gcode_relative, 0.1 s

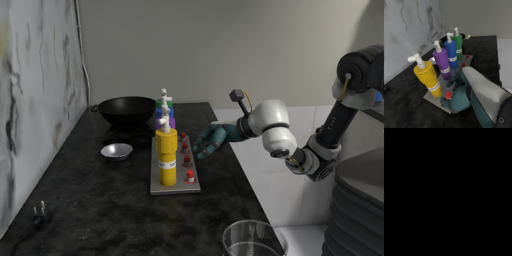R 363 -408 118, 71 -17 -68, -24 -97 0, 17, tips 15 24 124, 15 69 125, 7 43 74, -10 40 66, -21 39 60. Base. Camera 769 264 503, -46 -81 -37, -87 50 0

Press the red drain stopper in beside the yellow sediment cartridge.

G91 G1 X-2.6 Y0.6 Z1.2 A0.0 B-0.2 C0.0 S17.6
M100 (base) -20.2 9.4 0.0
